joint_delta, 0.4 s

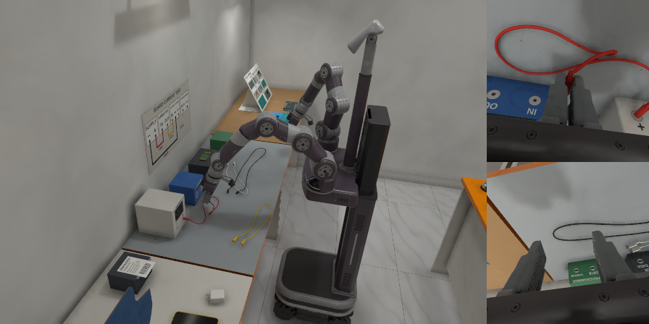R joints 49 -16 33 131 53 24 -97, 291 -346 960, 43 0 -90, 0 100 0, 60. L joints 12 41 14 85 8 25 -19, 565 286 862, 27 0 -96, 0 100 0, 9. Torso joints 656. Base. Camera 71 1585 1869, 21 -84 -50, -97 -25 2

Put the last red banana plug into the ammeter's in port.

L458520499485474493564491 B500500500
